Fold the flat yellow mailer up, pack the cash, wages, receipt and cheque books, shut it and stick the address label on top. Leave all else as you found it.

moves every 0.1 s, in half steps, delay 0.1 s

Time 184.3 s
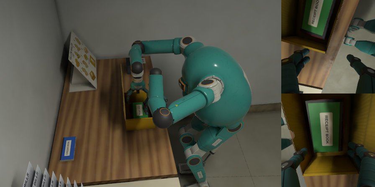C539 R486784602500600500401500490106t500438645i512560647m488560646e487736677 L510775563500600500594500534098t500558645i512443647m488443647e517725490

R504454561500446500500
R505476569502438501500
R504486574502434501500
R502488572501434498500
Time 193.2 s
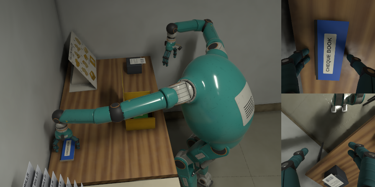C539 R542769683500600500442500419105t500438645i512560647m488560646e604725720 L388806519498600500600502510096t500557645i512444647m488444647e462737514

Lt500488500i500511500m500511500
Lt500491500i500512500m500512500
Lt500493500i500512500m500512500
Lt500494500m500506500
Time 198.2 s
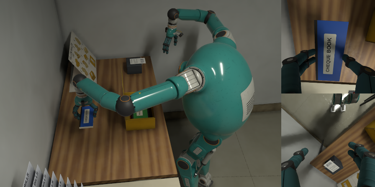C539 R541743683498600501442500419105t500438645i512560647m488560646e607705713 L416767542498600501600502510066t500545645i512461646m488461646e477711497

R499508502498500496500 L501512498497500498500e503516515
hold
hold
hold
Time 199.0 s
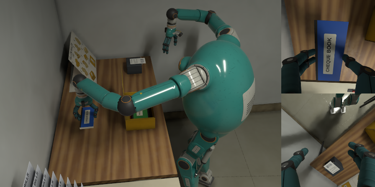C539 R541744682501600500443501418105t500438645i512560647m488560646e605706712 L417769541500600499599500510066t500545645i512461646m488461646e479713497

B494490537
L502496501 B492487548
B491484558
B490482566
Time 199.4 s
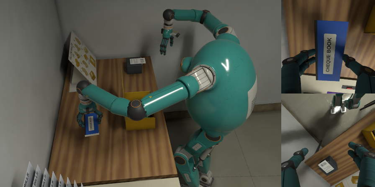C539 R535744679501600501451501413105t500438645i512560647m488560646e597706714 L426769526500600499598500520066t500545645i512461646m488461646e491713489

B490481571
B489480574
B489480576
B489480575
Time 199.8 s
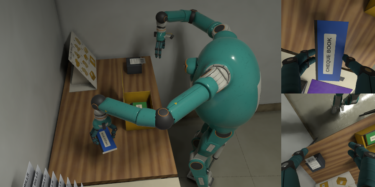C539 R521744668501600501473501404105t500438645i512560647m488560646e570706717 L452769493500600499590500543066t500545645i512461646m488461646e528713472

B489481572
B490482567
B491484561
B492486552
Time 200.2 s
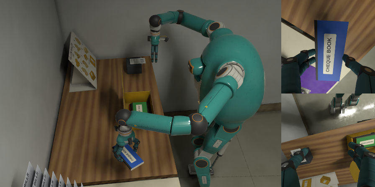C539 R513744658500600501492501400105t500438645i512560647m488560646e555706716 L478768473500600499580501559066t500545645i512461646m488461646e553713467

B493489541
B495492529
B498496516
hold
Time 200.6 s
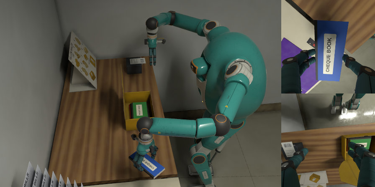C539 R509744649500600501506501400105t500438645i512560647m488560646e541706712 L500768461500600499572501570066t500545645i512461646m488461646e574713466

hold
hold
hold
hold
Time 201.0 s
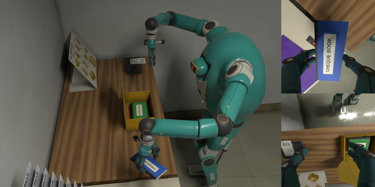C539 R508744649500600501506501400105t500438645i512560647m488560646e541706712 L499769461500600499571500570066t500545645i512461646m488461646e574713466

hold
hold
Rt500507500i500493500m500493500 L499502517500502500500
Rt500512500i500488500m500487500e503488502 L500504540500506500500
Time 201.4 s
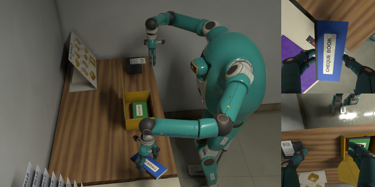C539 R508744649500600501506501400103t500440645i512559647m488559646e541706712 L499769462500600499572500570066t500545645i512461646m488461646e574713466

Rt500511500i500488500m500487500 L499506570500512500500
Rt500508500i500488500m500487500e502482504 L498508594500516500500
Rt500505500i500488500m500487500 L499512613500520500500
Rt500504500i500488500m500488500e503482502 L497510622500520500500
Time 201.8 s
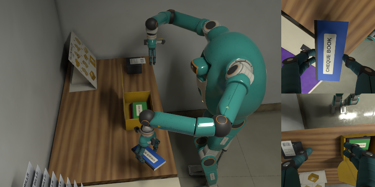C539 R508744649500600501506501400078t500451645i512546647m488545646e542703713 L499771478500600499578501563066t500545645i512461646m488461646e573715466

Rt500506500i500488500m500488500 L497508626502520501500
Rt500508500i500488500m500488500e503484502 L498512624501520498500
Rt500509500i500494500m500495500 L499516626501522498500
Rt500512500i500495500m500495500 L495512625502522501500
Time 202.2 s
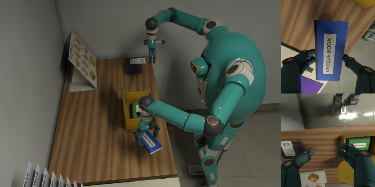C539 R508744649500600501506501400054t500459645i512531647m488530647e542700713 L498774509500600499588500548066t500545645i512461646m488461646e563721474

Rt500512500i500496500m500497500 L495510622502520501500
Rt500503500m500496500 L493510624501520498500
Rt500513497i500487497m500487497 L489506625501520498500
R500502500t500502500i500498500m500498500 L483504623500518500500e439510577
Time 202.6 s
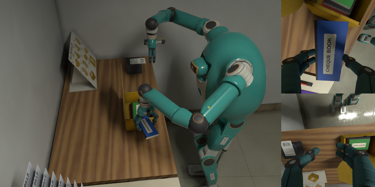C539 R508744649500600501506501400039t500469645i512526646m488525646e542700713 L496776536500600500594500534066t500545645i512461646m488461646e551727487

R500514500t500514497i500491498m500492498 L481502624502518501500e441504583
R501530498t500498501i500505501m500506501 L477500621502518501500e443502590
R501554496m500505501 L476502623500518500500e447500598
R500572493500498500500t500494502 L476502623500518500500
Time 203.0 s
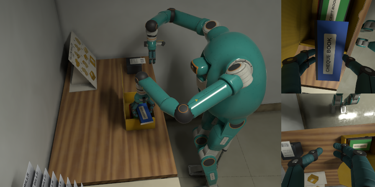C539 R508751649500600501506501400033t500474644i512524646m488524646e542703714 L492777563501600500598499521066t500545645i512461646m488461646e538727507

R501578496 L476500623502518501500
R502576494497498500500 L479508615502516501500
R501558496 L485540582502510501500
R500538497 L491570544502506501500
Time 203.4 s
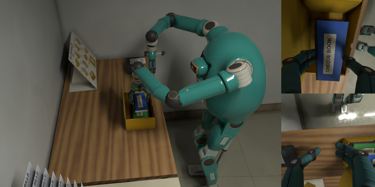C539 R509765647500600500508500400038t500472645i512526646m488526646e543709713 L487779585501600500599499510066t500545645i512461646m488461646e533727524

R500520497 L496576515
L499562502
L500544500
L502532501t500482498i500515497m500514498
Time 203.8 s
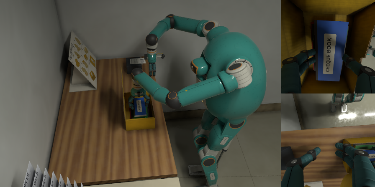C539 R509769647500600500508500400038t500472646i512526646m488526646e543712713 L486795588500600500600500509066t500545645i512461646m488461646e534734531

L500516500t500494500i500505500m500505500
Lt500501500i500499500m500499500
Lt500502500i500498500m500498500
Lt500503500i500497500m500497500
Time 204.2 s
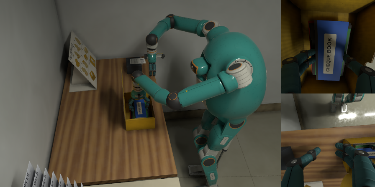C539 R509769647500600500508500400038t500472646i512526646m488526646e543712713 L486797588500600501600500509070t500547645i512460647m488460646e535735532

Lt500503500i500496500m500496500
Lt500506500i500489500m500491500
Lt500503500i500492500
Lt500501500i500494500
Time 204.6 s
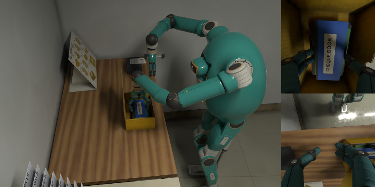C539 R509769647500600500508500400038t500472646i512526646m488526646e543712713 L486797588500600501600500509082t500552645i512452647m488453646e535735532

Lt500499500m500498500
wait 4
L500498500
L500482500
L500462500
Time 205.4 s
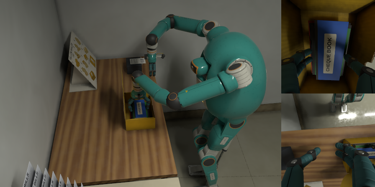C539 R509769647500600500508500400038t500472646i512526646m488526646e543712713 L487796588500600501600500509083t500551645i512450647m488451646e535735532

L502434497497502500500e487464490
L506416489497508500500t500495500i500504500m500505500e485456481
L517426465500528500500t500487500i500512500m500513500e494466452
L533452440501548498500i500512500
